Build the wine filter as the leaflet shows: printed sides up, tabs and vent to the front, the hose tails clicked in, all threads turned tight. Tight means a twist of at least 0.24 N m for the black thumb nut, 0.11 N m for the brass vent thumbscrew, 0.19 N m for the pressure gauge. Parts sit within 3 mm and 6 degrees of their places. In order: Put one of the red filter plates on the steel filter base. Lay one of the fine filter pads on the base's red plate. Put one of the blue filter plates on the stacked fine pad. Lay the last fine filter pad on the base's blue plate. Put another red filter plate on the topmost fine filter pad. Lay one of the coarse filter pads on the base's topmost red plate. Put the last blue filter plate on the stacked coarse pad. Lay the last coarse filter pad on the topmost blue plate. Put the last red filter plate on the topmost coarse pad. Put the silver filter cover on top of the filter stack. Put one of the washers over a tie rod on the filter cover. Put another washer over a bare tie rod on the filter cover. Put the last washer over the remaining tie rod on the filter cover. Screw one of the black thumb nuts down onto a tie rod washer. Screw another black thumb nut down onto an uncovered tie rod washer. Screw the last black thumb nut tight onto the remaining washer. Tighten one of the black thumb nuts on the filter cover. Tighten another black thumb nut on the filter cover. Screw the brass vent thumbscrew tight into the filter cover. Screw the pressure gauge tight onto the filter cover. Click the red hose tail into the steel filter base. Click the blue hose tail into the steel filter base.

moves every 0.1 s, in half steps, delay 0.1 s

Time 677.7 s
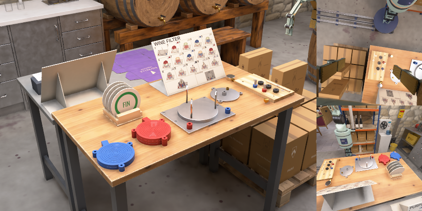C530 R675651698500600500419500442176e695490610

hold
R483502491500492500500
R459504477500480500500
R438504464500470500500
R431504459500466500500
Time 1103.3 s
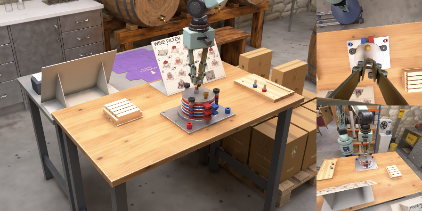C530 R541686640500600501402500479021e631547586

R499498498498578501500
R499498498498578501500
R499498498498578501500
R499498498498580501500
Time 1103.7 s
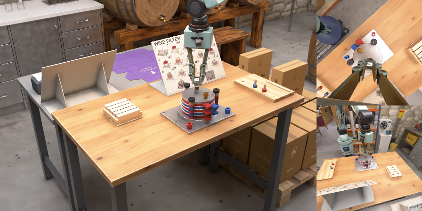C530 R541686640500600501405500531021e631547586

R499498498498578501500
R499498498498568501500
R499498498498554501500
R499498498498532501500
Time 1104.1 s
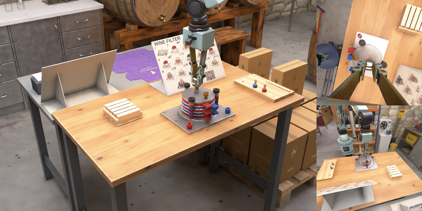C530 R541686640500600500437500578021e631547586

R499498498498512501500
hold
hold
R499498498500510500500
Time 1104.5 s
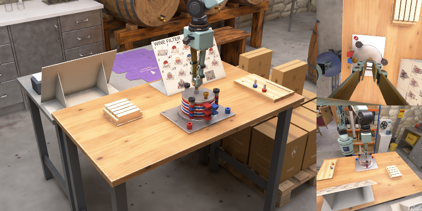C530 R541686640500600500448500585021e631547586

R499498498500516500500
R499498498498512501500
hold
hold
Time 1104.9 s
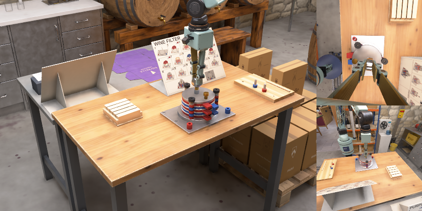C530 R541686640500600500454500589021e631547586

R499498498500510500500
R499498498500516500500
R499498498498512501500
hold
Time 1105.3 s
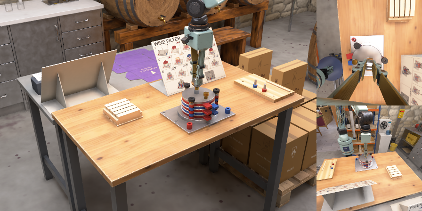C530 R541686640500600500459500591021e631547586

R499498498500504500500
hold
hold
R499498498500510500500
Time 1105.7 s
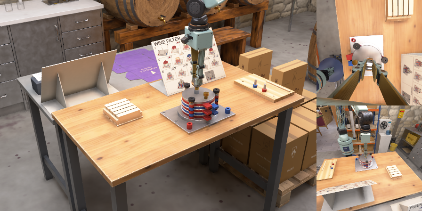C530 R541686640500600500461500592021e631547586

R499498498500516500500
R499498498500512500500
hold
hold
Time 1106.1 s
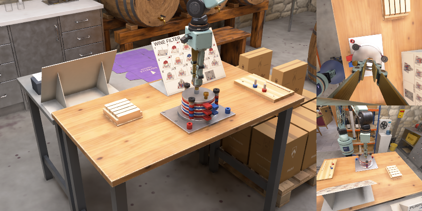C530 R541686640500600500467500594021e631547586

R499498498500510500500
R499498498500516500500
R499498498500514500500
hold
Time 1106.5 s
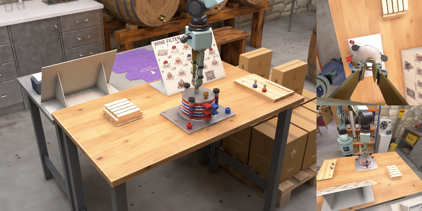C530 R541686640500600500472500596022e631547586

hold
R502498499498504501517
hold
hold
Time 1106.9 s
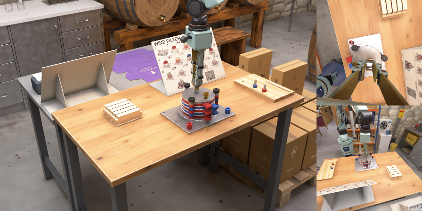C530 R541686640500600500473500596028e631547586

hold
R500500500500502500500
hold
hold
R500478500
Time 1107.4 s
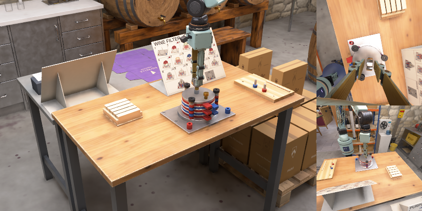C530 R541686640500600500474500597040e631547586

R500456500
R500444500
R499450503
R510464506
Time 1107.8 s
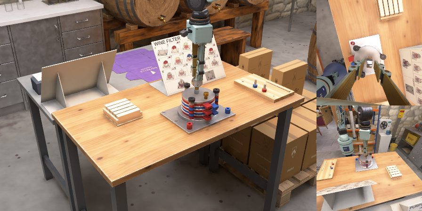C530 R541678640500600500475500597040e634544585

R525480511
R549500525500496500500
R572514537500494500500
R585526544499494498500
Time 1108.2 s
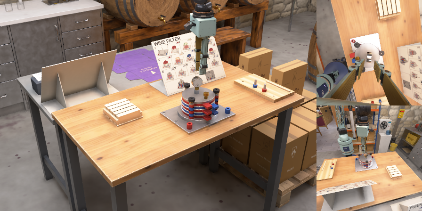C530 R547673643500600500473500596040e639542584

R586532545499494498500
R586536545502494499500
R588536544502496499497
R588536544501496497500
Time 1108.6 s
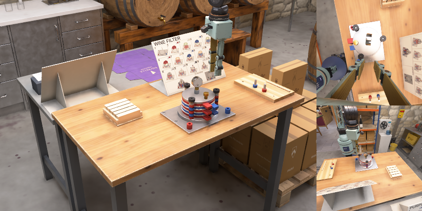C530 R566680653499600500469500595040e648539589

R586536545501494497500
R585536544502494496500
R588536544502494496500
R588536544502494496500
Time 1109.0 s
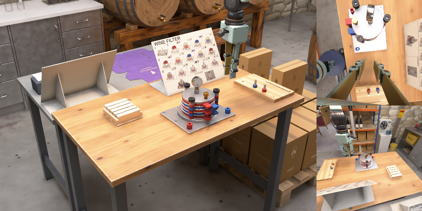C530 R585689662499600499465500594037e655537594

R586536545502494496500
R585536544501496497500
R586536545501496497497
R586536545503494498500
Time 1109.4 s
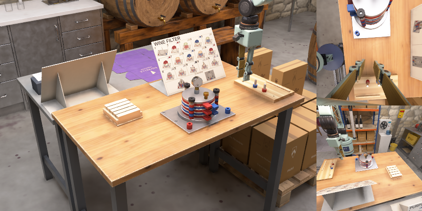C530 R605697672499600499461501592037e662538601

R585536544503494498500
R585536544502494496500
R582536543502494496500
R568530535
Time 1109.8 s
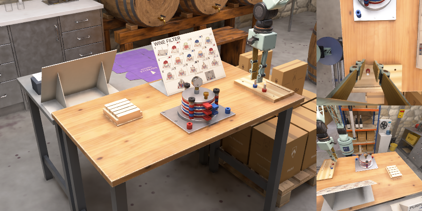C530 R624705682499600499457500590034e669539609

R550520527502498496500
R524512514502498496500
R507504505
hold
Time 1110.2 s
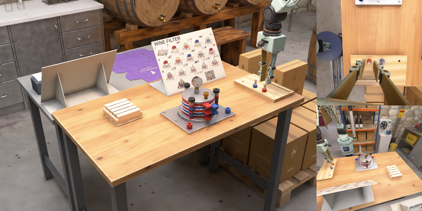C530 R635710688499600499455500589034e673541615

hold
hold
hold
hold
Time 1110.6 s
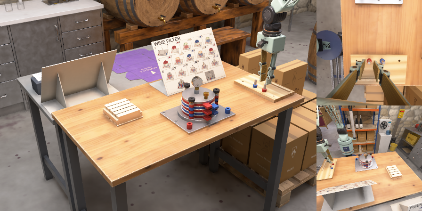C530 R635710688500600500454500589034e673541614

R499524498500500500496
R499546498
R500548500
R500528500
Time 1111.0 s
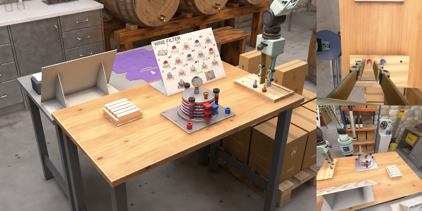C530 R635715688500600500454500589031e671543617

R501514502
hold
hold
R500498500500500500470
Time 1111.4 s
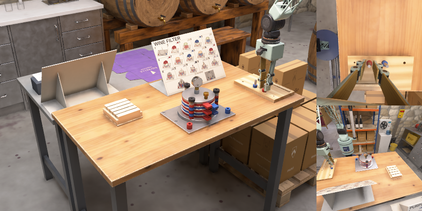C530 R635719688500600500454500589030e670545620

hold
hold
hold
hold
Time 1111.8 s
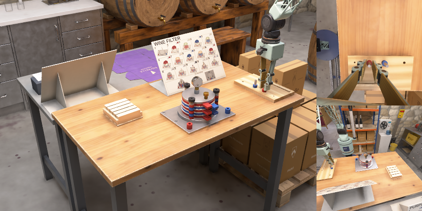C530 R635719688500600500454500589018e670545620

hold
hold
hold
R500472500
R496446498
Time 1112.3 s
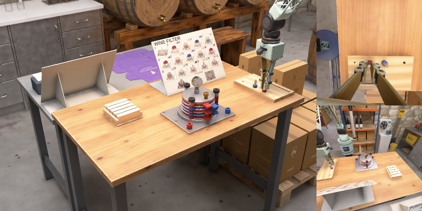C530 R635719688500600500454500589011e670545620

R489446488500498500500
R472466479500494500500
R449472460499490498500
R431470443499486498500
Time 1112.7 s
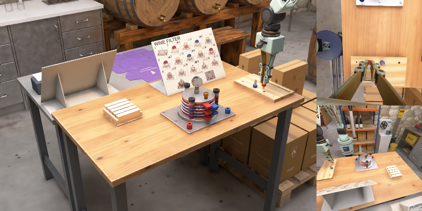C530 R632709685500600500453499588011e672540612

R421472435498484501500
R420472433497482502500
R418470434497482502500
R419470436497484502500
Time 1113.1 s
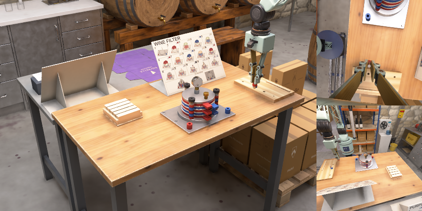C530 R616703672501600501442500582011e665537602

R421472435498484504500
R421472435496484505500
R420470433495484503500
R419472436497482502500
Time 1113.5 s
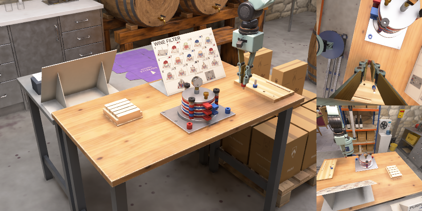C530 R598696658501600502433499574011e660535592

R418472434497482502500
R418472434497484502500
R419472436497484502500
R419472436498484504500
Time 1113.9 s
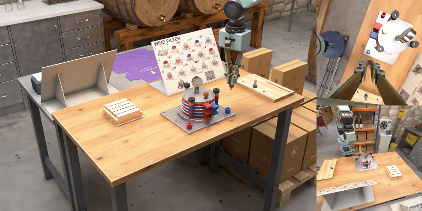C530 R580689643502600502424500565011e654534583

R421472435496484505500
R421472435495482503500
R424476440497484502500
R432482445497486502500
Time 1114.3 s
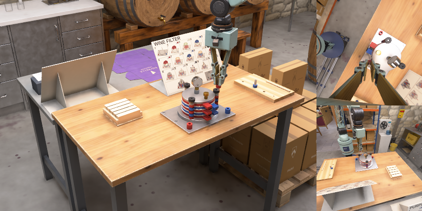C530 R563683629501600501416500554011e647535577

R444494454498488504500
R449512460498490504500
R441528453497488502500
R433542446498484501500
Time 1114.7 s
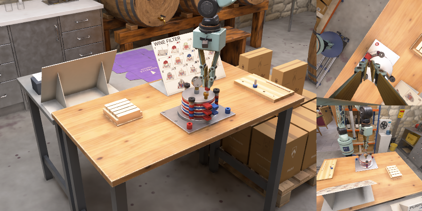C530 R549681618501600501411500546011e640537573

R441548453499488503500
R455552466500492504500
R466568473499494505500
R470586476499494503500
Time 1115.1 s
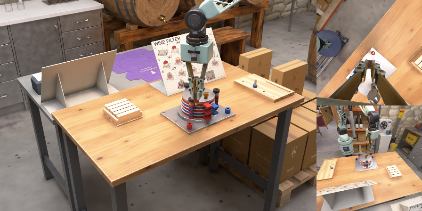C530 R537692608502600501407501537011e628544571

R476584482499494503500
R482566485
R492534493
hold
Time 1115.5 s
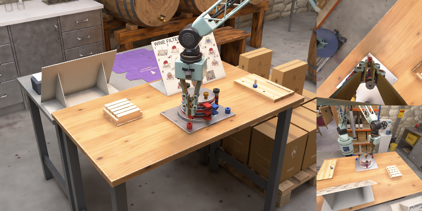C530 R531708603501600500406501534011e617551572

hold
R500500500
R500502500
hold
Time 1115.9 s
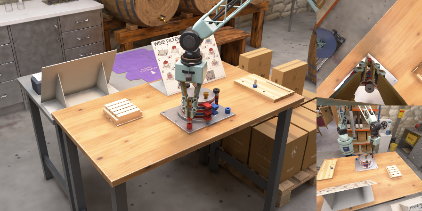C530 R531710603500600500406500534011e617551572

hold
R500504500
R500508500
R500510500
R500508500
